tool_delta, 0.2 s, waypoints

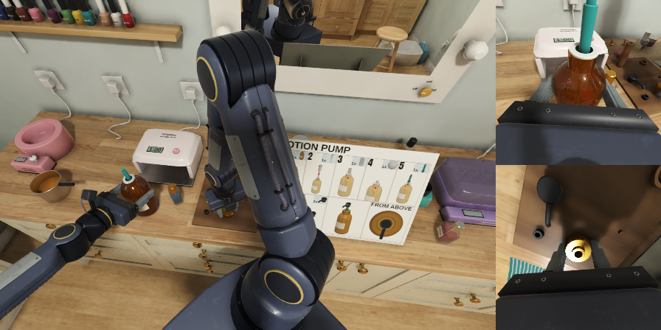R -64 722 363, 0 100 0, 91 0 42, 42. L -337 646 397, 37 33 87, 92 0 -39, 78. Base. Head -42 53. Camera 749, 0 80 60, 100 0 0

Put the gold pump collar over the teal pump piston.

R505491465500500487490 L500500500500500500494 B500500500
